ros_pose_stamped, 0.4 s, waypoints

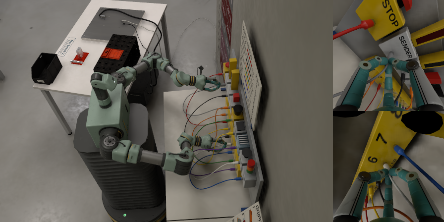R 631 -52 869, 94 0 -33, -33 -1 -94, 2, tips 0 -8 145, 8 5 146, -8 5 145. L 631 272 1034, 95 -1 -32, 32 0 95, 2, tips 0 8 145, 8 -5 146, -8 -5 145. Base. Camera 447 -1101 2553, -7 62 -78, 99 -2 -11
right_pose: {position: {x: 0.6307, y: -0.0517, z: 0.8695}, orientation: {x: -0.579, y: 0.575, z: -0.410, w: 0.409}}
right_gripper: {position: 0.0021}
right_thumb: {thumb_x: 0.0000, thumb_y: -0.0079, thumb_z: 0.1452}
right_index: {index_x: 0.0083, index_y: 0.0052, index_z: 0.1455}
right_middle: {middle_x: -0.0079, middle_y: 0.0052, middle_z: 0.1455}
left_pose: {position: {x: 0.6311, y: 0.2725, z: 1.0344}, orientation: {x: 0.576, y: 0.574, z: 0.410, w: 0.413}}
left_gripper: {position: 0.0018}
left_thumb: {thumb_x: 0.0000, thumb_y: 0.0076, thumb_z: 0.1449}
left_index: {index_x: 0.0080, index_y: -0.0053, index_z: 0.1455}
left_middle: {middle_x: -0.0083, middle_y: -0.0046, middle_z: 0.1453}
base: {forward: 0.0000, left: 0.0000, turn_left: 0.000}

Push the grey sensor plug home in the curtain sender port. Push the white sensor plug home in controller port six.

right_pose: {position: {x: 0.6335, y: -0.0519, z: 0.8683}, orientation: {x: -0.578, y: 0.576, z: -0.410, w: 0.407}}
right_gripper: {position: 0.0000}
right_thumb: {thumb_x: 0.0000, thumb_y: 0.0011, thumb_z: 0.1402}
right_index: {index_x: -0.0047, index_y: -0.0028, index_z: 0.1376}
right_middle: {middle_x: 0.0056, middle_y: -0.0034, middle_z: 0.1369}
left_pose: {position: {x: 0.6332, y: 0.2726, z: 1.0324}, orientation: {x: 0.576, y: 0.574, z: 0.410, w: 0.413}}
left_gripper: {position: 0.0000}
left_thumb: {thumb_x: 0.0000, thumb_y: -0.0019, thumb_z: 0.1398}
left_index: {index_x: -0.0065, index_y: 0.0037, index_z: 0.1365}
left_middle: {middle_x: 0.0062, middle_y: 0.0034, middle_z: 0.1362}
base: {forward: 0.0002, left: 0.0000, turn_left: 0.000}
